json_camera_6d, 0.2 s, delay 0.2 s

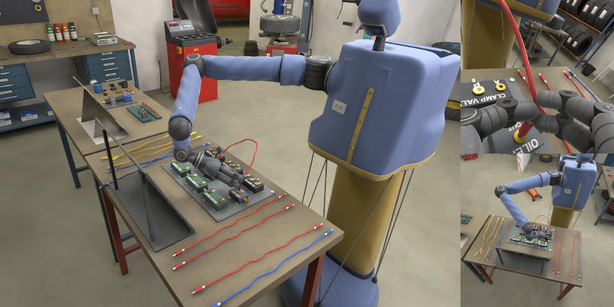R 52 111 1253, 90 43 11, 3 18 -98, 0, tips 0 -11 158, 15 8 160, -15 7 158. Base. Camera 830, 1 -86 -51
{"arm": {"position": [0.052, 0.111, 1.253], "rotation": [0.439, -0.886, -0.149, 0.032, 0.181, -0.983], "gripper": 0.000, "thumb": [0.000, -0.011, 0.158], "index": [0.015, 0.008, 0.160], "middle": [-0.015, 0.007, 0.158]}, "base": [0.000, 0.000, 0.000]}

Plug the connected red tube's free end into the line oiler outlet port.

{"arm": {"position": [0.043, 0.111, 1.257], "rotation": [0.438, -0.886, -0.151, 0.032, 0.183, -0.982], "gripper": 0.000, "thumb": [0.000, 0.004, 0.148], "index": [0.015, -0.007, 0.152], "middle": [-0.015, -0.002, 0.153]}, "base": [0.000, 0.000, 0.000]}
